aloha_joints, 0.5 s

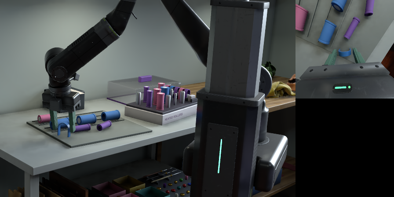R joints -117 56 75 -14 55 122, -104 546 39, 21 1 -98, 7 -100 0, 52. Torso joints 417. Base. Camera -1404 -274 514, 90 37 -23, 39 -92 6
[-2.048, 0.972, 1.312, -0.237, 0.955, 2.122, 0.47, 0.417, 0.000, 0.000, 0.000]

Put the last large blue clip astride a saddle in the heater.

[-2.049, 0.975, 1.314, -0.238, 0.951, 2.123, 0.11, 0.417, 0.000, 0.000, 0.000]
